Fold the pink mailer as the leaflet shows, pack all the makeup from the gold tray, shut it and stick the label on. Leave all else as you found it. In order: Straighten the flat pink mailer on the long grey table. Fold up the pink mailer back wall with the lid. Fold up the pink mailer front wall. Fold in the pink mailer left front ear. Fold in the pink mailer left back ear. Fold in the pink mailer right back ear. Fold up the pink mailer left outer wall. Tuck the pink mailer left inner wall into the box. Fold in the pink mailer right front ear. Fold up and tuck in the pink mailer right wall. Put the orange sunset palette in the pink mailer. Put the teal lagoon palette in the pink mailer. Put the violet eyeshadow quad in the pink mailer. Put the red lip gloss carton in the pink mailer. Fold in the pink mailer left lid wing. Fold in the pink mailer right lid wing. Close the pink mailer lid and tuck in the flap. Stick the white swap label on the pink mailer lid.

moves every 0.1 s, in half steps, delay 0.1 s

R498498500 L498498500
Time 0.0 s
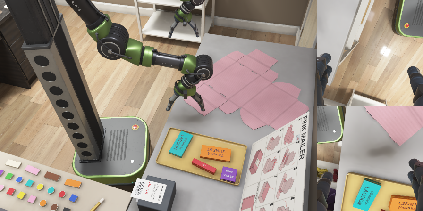C548 R507752465500600500600500498126t500425646i512574647m488574647e444666474 L513752596500600500400500502126t500575645i512426647m488426647e450664591

B503503496
B510510487
B521520474
B531528463
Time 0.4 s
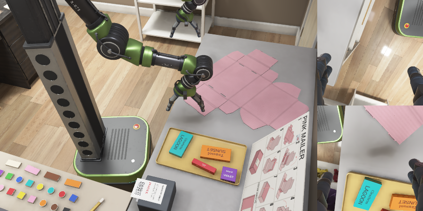C548 R507752464500600500600500494126t500425646i512574647m488574647e446665475 L518751595500600500400500506126t500575645i512426647m488426647e457664592

B539535454
B544539448
B546541445
B545540445
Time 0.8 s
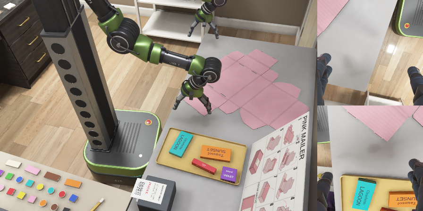C548 R515752463500600500598500481126t500425646i512574647m488574647e453665480 L543752591500600500402500519126t500575645i512426647m488426647e477664596

B541537450
B534531457
B525524467
B516515479
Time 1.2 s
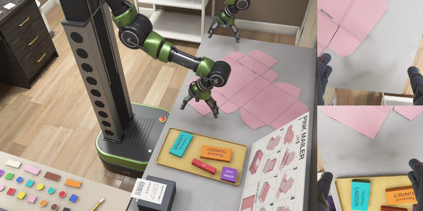C548 R521752460500600500594500467126t500425646i512574647m488574647e462666486 L567752583499600500406499533126t500575645i512426647m488426647e503664597

hold
hold
hold
hold
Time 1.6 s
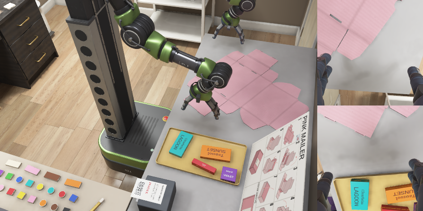C548 R521752459500600500594500465126t500425646i512574647m488574647e464666487 L570752581500600500406500535126t500575645i512426647m488426647e509664596

hold
hold
hold
hold
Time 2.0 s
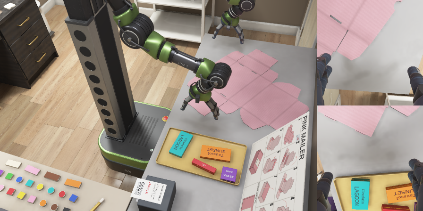C548 R522752458500600500594500465126t500425646i512574647m488574647e465665487 L571752580500600500406500535126t500575645i512426647m488426647e509664596

hold
hold
hold
hold
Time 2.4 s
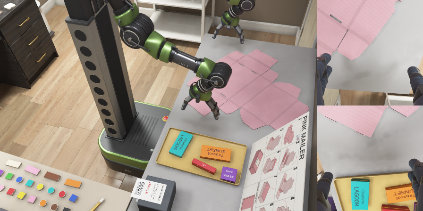C548 R521752459500600500594500465126t500425646i512574647m488574647e465666487 L570752581500600500406500535126t500575645i512426647m488426647e509664596

hold
R504498503499500498500t500501500i500499500m500499500 L505498497499500498500t500499500i500501500m500501500
R518488508498494485500t500503501i500498501m500498501 L530490481491506489500t500496501i500503501m500503501
R536478514498488471500t500508503i500494502m500494502 L560480460484510479500t500488504i500509503m500509503
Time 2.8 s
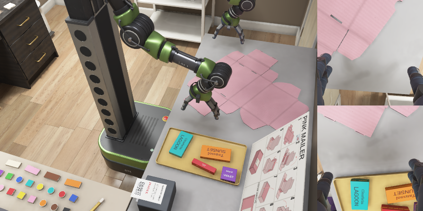C548 R522752459500600500594500465126t500426646i512573647m488573647e465665487 L571752580500600500406500535126t500575646i512427647m488427647e509664596

R552468519496484461500t500504501i500497501m500497501 L583472444477514472500t500496501i500502501m500502501
R558462522496482456500t500512504i500491503m500491503 L595468436473516469500t500490503i500508502m500508502
R564456524495480455500t500499499i500501499m500501499 L600462433474518466500t500503497i500499498m500499498
R563450527495480455500t500509502i500493502m500493502 L602460432474518466500t500501498i500501498m500501498
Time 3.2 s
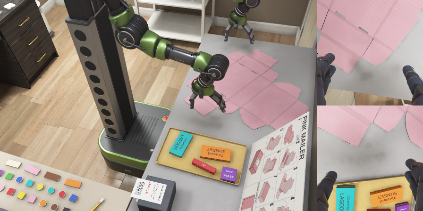C548 R532746462524597499594477475115t500435649i512567649m488567649e458669492 L586747570516598485412521542114t500565648i512434649m488434649e514661594

R561442528493480456500t500495497i500503498m500503498 L602454432476518465500t500502497i500500498m500500498
R558436530492480454500t500500499i500499500m500499500 L597450432477518467500t500498499i500502499m500502499
R553428532492480454500t500511502i500491502m500491502 L594444434479518466500t500496500i500504500m500504500
R548424533492480454500t500500498i500500498m500500498 L591440433479518466500t500495500i500504500m500504500
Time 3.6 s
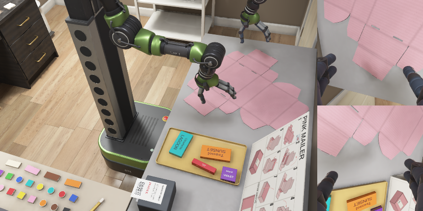C548 R542738466544590499589456485116t500433647i512567648m488567648e453671495 L601741560530592473420539546115t500566646i512434647m488434647e518658592

R543416536493478456500i500501498m500501498 L589436434479518466500t500496500i500504500m500504500
R541410537493478456500t500494497i500504497m500504497 L587432435479518466500t500496500i500504500m500504500
R536406540492478457500t500500499i500501500m500501500 L586428436480518465500t500496500i500504500m500504500
R530408538492480457500t500514502i500490502m500490502 L583426435480518465500t500496500i500504500m500504500
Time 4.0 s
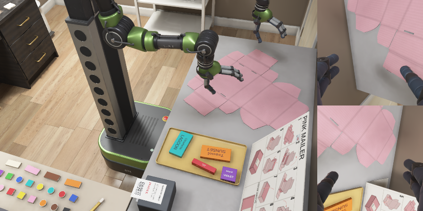C548 R549725471565576503576435497114t500435646i512565647m488565647e446673498 L616731549542581459434558548105t500561646i512439647m488439647e524654590

R520430528494486469500t500503500i500498500m500498500 L581422436482516464500t500496500i500504500m500504500
R510460517496492481500t500510501i500491501m500491501 L574424440483516466500t500496500i500504500m500504500
Rt500492498i500504498m500504498 L553440456488512475500t500495500i500504500m500504500
R499494503 Lt500483501i500513501m500513501
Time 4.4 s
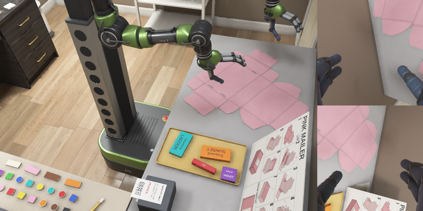C548 R553714476576565505565424504099t500443647i512559648m488559648e441673500 L630719538552567447451574546096t500557646i512444647m488444647e529649587

Lt500496500i500503500m500503500
Lt500503500i500499500m500499500
hold
hold
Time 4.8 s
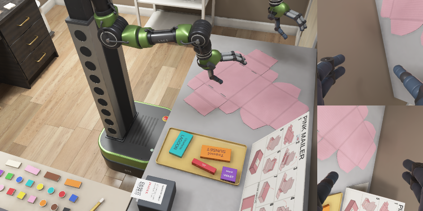C548 R553714476576564506564423505111t500435645i512564647m488564647e440674501 L632716536553564445455577546087t500552646i512448647m488448647e530648586

hold
hold
L494496501
R496498500
hold
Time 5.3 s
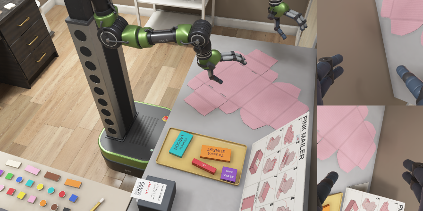C548 R553714476576564506564423505112t500435645i512564646m488564646e440674501 L632716536553564445455577546092t500555646i512446647m488446647e530648586

L497498502
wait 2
R498500501
R498506501e505506497 L498504501e503504498
R498518501e505518497 L497516502e503516498
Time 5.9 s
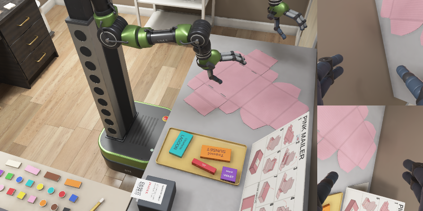C548 R553714476576564506564423505112t500435645i512564646m488564646e440674501 L632716537553564445455577546092t500555646i512446647m488446647e529648587

R498532501e505534497 L496532500e503532498
R498548501e503546498 L496548500e503542498
R498562501e503552498 L497562499e507546496
R498566501e503556498 L498564501e508548498
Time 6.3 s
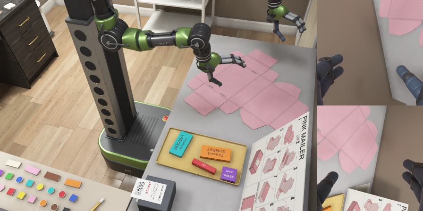C548 R553718476576564506564423505112t500435645i512564646m488564646e440678501 L632720537553564445455577546092t500555646i512446647m488446647e529653587

R498562501e503556498 L498562501e506550499
R498556501e503556498 L498556501e503552498
R497554499e503556498 L498554501e503552498
R497556499e503556498 L497556502e503552498
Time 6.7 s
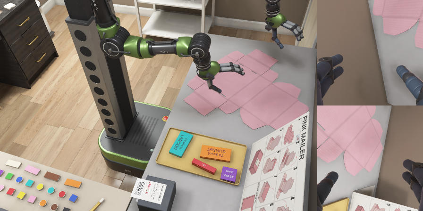C548 R553729476576564506564424505112t500435645i512564646m488564646e440687501 L632731536553564445455577546092t500555646i512446647m488446647e530661586

R497556499e503556498 L497556502e503552498
R498556501e503556498 L498554501e503552498
R498556501e503556498 L498554501e503552498
R498554501e503556498 L498552501e503552498
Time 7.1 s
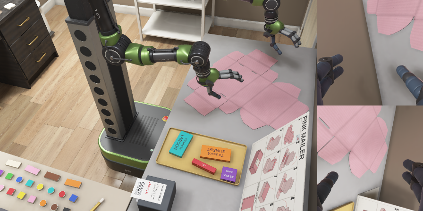C548 R553739476576564506564423505112t500435645i512564646m488564646e440698501 L632741537553564445455577546092t500555646i512446647m488446647e530672586

R498552501e503556498 L497552499e503552498
R498552501e503556498 L497550499e503554498
R498546501e505556497 L496546500e502556499
R498534501e506548499 L497534502e500550500
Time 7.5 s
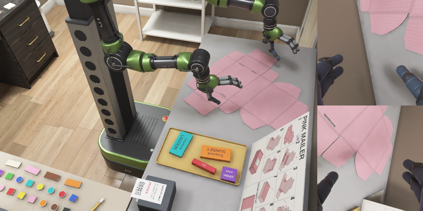C548 R553748476576564506564423505112t500435645i512564646m488564646e440707501 L632750536553564445455577546092t500555646i512446647m488446647e530682586

R498520501 L497520502
hold
hold
hold
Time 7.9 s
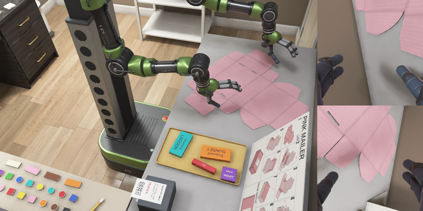C548 R553751476576564506564423505112t500435645i512564646m488564646e440711501 L632753537553564445455577546092t500555646i512446647m488446647e529686587

R497526502 L497524502
R497550504 L495548503
R497560506 L490558503
R498552508 L489550504
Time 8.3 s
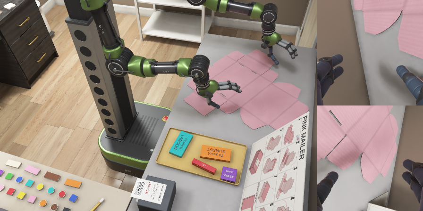C548 R553756476576564506564423505112t500435645i512564646m488564646e439711501 L631758537553564445455577546092t500555646i512446647m488446647e531685586

R495536512 L485534506
R495522516 L481522506
R494512522 L477512508
R494510526t500498500 L472508511t500503499
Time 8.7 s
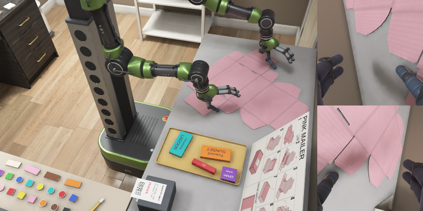C548 R553761478576564505564423505109t500437646i512564646m488564646e438711501 L630763537554564445455577546089t500552646i512446647m488446647e530686587

R491508525500496500500 L462506521500504500500
R489506522502492499500t500494499 L452504534500506500500t500506499
R485504518502490499500t500492499 L440504545500510500500t500507499
R479504516502488499500t500491498 L430504551500512500500t500509499
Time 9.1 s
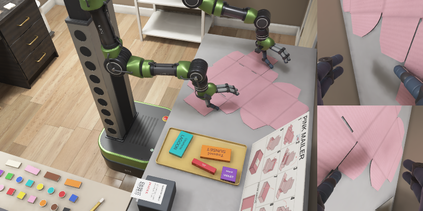C548 R552762481576564506564424506106t500441647i512564646m488564646e437712502 L625764540553564444456577547087t500550646i512446647m488446647e524691589

R474504510500486500500t500490498 L419504552500514500500
R470506503500484500500t500489497 L411504550501516502500t500510499
R466506496501484502500t500488497 L401504544501518502500t500511498
R462506489503482501500t500487496 L393504539499518503500t500512498
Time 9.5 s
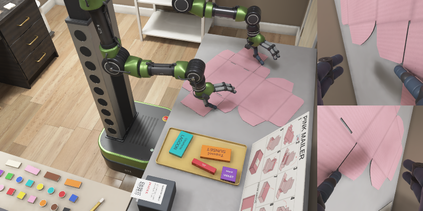C548 R549762483576564512563423511107t500440647i512564646m488564646e435712502 L614764548549564441460577550088t500551646i512446647m488446647e512700595

R459506484503482501500t500486496 L386506534498518501500
R455506481500482500500t500485496 L380506531498518501500t500512498
R455506481500482500500t500485495 L375506526500520500500
R454508482500482500500t500485495 L372506526501520502500t500512498
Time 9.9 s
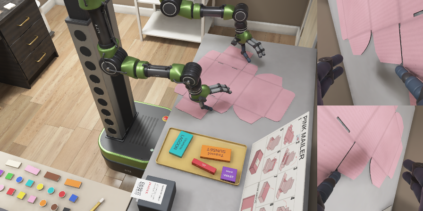C548 R544761481574564520562423517108t500439647i512564646m488564646e432712503 L598763553543564436465577553090t500553646i512446647m488446647e496707600

R454508484500480500500t500485495 L372508526499520503500t500513498
R456508488500482500500t500484495 L376508528499518503500
R456508488501482502500 L385508532499518503500t500513498
R457508489501482502500t500483494 L395508538499516503500
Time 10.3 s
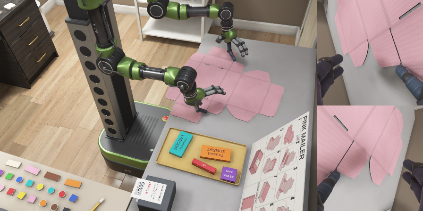C548 R537761478572564527559423523109t500438646i512564646m488564646e430712504 L579763557536564432471577557090t500553645i512446647m488446647e480711605

R458508494499484503500 L412508535499516503500t500514498
R461508499498484501500t500482494 L430508530499516503500
R463508504500486500500 L446508523499514503500
R467510507501488502500 L459508516499512503500t500515498
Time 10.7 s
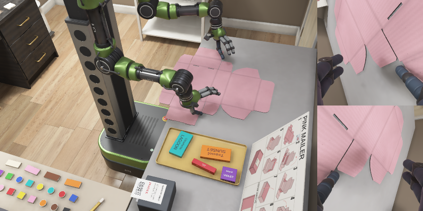C548 R532761477569564533558423528110t500436646i512564646m488564646e428712505 L565763563530564429476577560091t500553646i512446647m488446647e468712608

R474510507501492502500t500483494 L471508509
R482506508 L481504506499506503500t500515497i500501500m500501500
R485482515499494498500 L493480499497506499500
R486456528496492493500t500483494 L503456494496510497500t500507499i500502500m500502500
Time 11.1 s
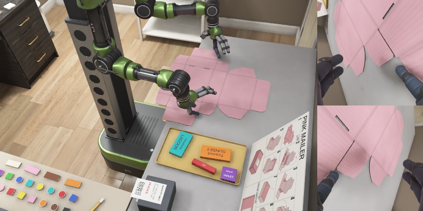C548 R528761478567564537556423532111t500436646i512564646m488564646e426712506 L560763564526564428479577561091t500554646i512446647m488446647e465712608

R483446548490488487500 L520448487491516491500t500494500i500504500m500504500
R482450565485482481500t500499500 L533454481486524487500t500477501i500511500m500511500
R478470583479476475500t500511504 L544474476484530484500t500467499i500519500m500519500
R475486594477472472500t500514505 L553490472482534480500t500497500i500502500m500502500
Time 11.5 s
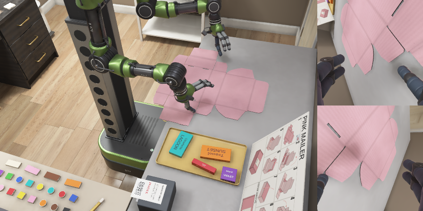C548 R526755484568563538550422539126t500420640i512564646m488564646e420712509 L563757562522561424487579559086t500553645i512450647m488450647e467712608

R472496598476472470500t500512504 L557500470482536480500
R471500599476470470500 L560504469481538478500t500507501i500497500m500497500
R470504597475470468500 L560508469481538478500t500504500i500497500m500497500
R470506597475470468500 L561508470481538478500t500499500i500500499m500500499
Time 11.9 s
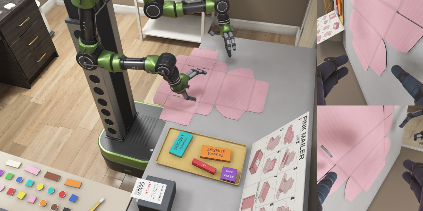C548 R523753499571557540531423555113t500434645i512564646m488564646e405709511 L571756557512551415506586551075t500547646i512454647m488454647e478711606

R470508597475470468500 L564510471481536478500i500501500m500501500
R470508595475472468500 L564510471481536478500t500498500i500503500m500503500
R470510595476470470500 L566510470481536478500t500492499i500506500m500506500
R469512593476470470500 L566510470481538478500t500497500i500503500m500503500
